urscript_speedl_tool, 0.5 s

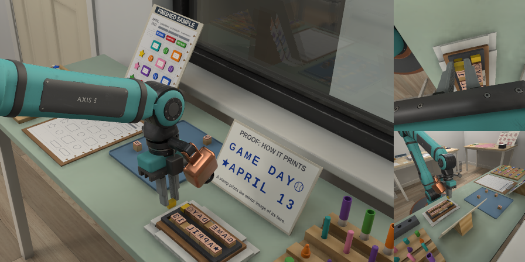R -48 723 885, 9 99 -10, 75 0 66, 19. Camera 1536, 1 53 85, 100 -2 0

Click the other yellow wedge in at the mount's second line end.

speedl(in_tool([-0.006, -0.005, 0.014, 0.00, 0.00, 0.00]), a=5)
rq_move(255)
